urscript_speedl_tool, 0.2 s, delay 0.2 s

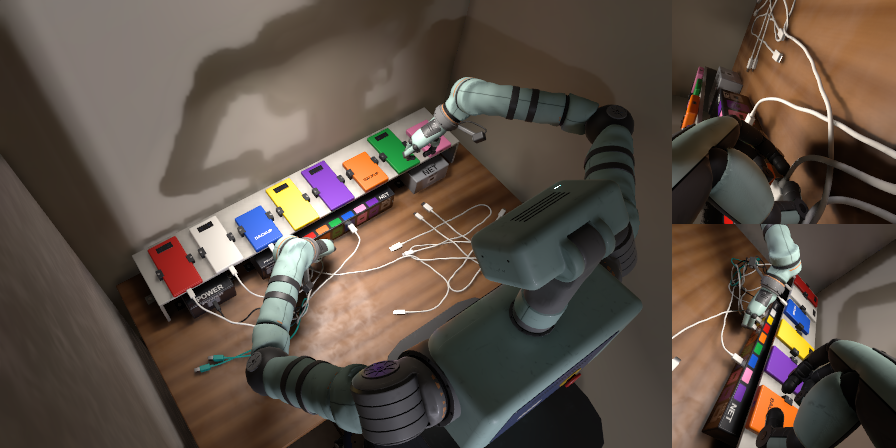R 226 1030 859, -3 100 9, -94 0 -33, 10, tips 15 24 90, 14 55 91, 5 37 63. L -13 1248 702, -18 95 26, -83 0 -56, 3, tips 15 -27 91, 16 -49 92, 5 -36 62. Base. Camera 2074, 2 84 54, 100 -2 0

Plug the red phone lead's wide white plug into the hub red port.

speedl(in_tool([0.000, 0.000, 0.000, 0.00, 0.00, 0.00]), a=5) # right
rq_move(225) # right
set_thumb([0.000, 0.000, 0.000]) # right
set_index([0.000, 0.000, 0.000]) # right
set_middle([0.000, 0.000, 0.000]) # right
speedl(in_tool([0.000, 0.000, 0.000, 0.00, 0.00, 0.00]), a=5) # left
rq_move(255) # left
set_thumb([0.000, -0.015, 0.001]) # left
set_index([0.004, 0.014, -0.004]) # left
set_middle([0.000, 0.000, 0.000]) # left
set_base([0.000, 0.000, 0.00])
